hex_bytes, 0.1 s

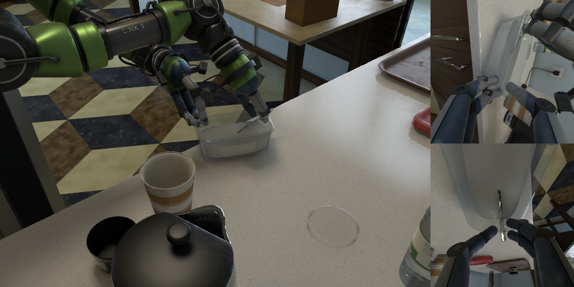R 82 461 676, 40 90 18, -40 0 92, 15, tips 0 -17 145, 12 15 147, -12 15 147. L -44 476 680, 47 55 -69, 31 -84 -45, 6, tips 0 14 145, 12 -13 146, -12 -5 145. Camera 534, -2 63 78, 100 2 0

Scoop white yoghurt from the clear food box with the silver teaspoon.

80380480C800805815E19800800800800800800800800800800800800800800800FFF800800800800800800800800800
